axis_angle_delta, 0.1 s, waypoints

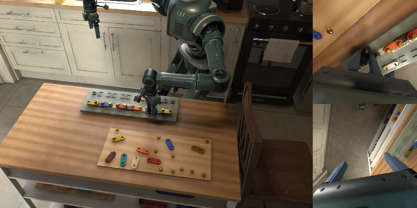R 525 -185 269, 0 0 -100, 0 100 0, 110. L 436 340 78, -2 -2 -100, 9 -100 2, 25. Base. Camera 838 1180 1043, -32 -63 -71, -89 46 0

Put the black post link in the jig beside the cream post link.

right position: 0.0 0.0 0.0
left position: 1.7 -9.9 0.0; rotation: -0.04 0.03 -1.00 17.6; gripper: 0.0
